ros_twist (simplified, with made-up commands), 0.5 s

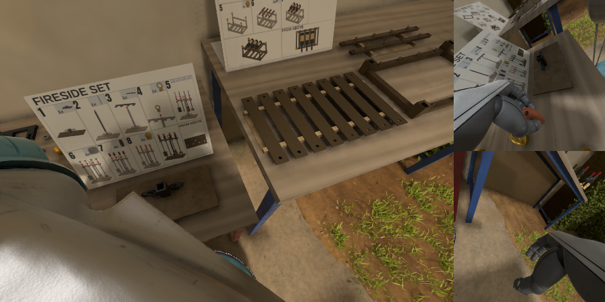R 100 -419 520, 0 0 -100, 100 -1 0, 50, tips 15 14 125, 21 80 125, 4 79 125. L 58 461 732, -14 -5 -99, -98 13 13, 21, tips 15 -29 124, 21 -64 125, 4 -66 125. Base. Head 33 59. Camera 190 37 1203, 44 28 -85, 54 -84 0

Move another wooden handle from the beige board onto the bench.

right_twist: {linear: {x: 0.000, y: 0.000, z: 0.000}, angular: {x: 0.00, y: 0.00, z: 0.00}}
right_gripper: {position: 0.050}
right_thumb: {thumb_x: 0.000, thumb_y: 0.000, thumb_z: 0.000}
right_index: {index_x: 0.000, index_y: 0.000, index_z: 0.000}
right_middle: {middle_x: 0.000, middle_y: 0.000, middle_z: 0.000}
left_twist: {linear: {x: -0.005, y: -0.011, z: -0.081}, angular: {x: 0.00, y: 0.00, z: -0.01}}
left_gripper: {position: 0.006}
left_thumb: {thumb_x: 0.000, thumb_y: 0.000, thumb_z: 0.000}
left_index: {index_x: 0.000, index_y: 0.000, index_z: 0.000}
left_middle: {middle_x: 0.000, middle_y: 0.000, middle_z: 0.000}
cmd_vel: {linear: {x: 0.000, y: 0.000}, angular: {z: 0.000}}
head: {pan: 0.00, tilt: 0.00}
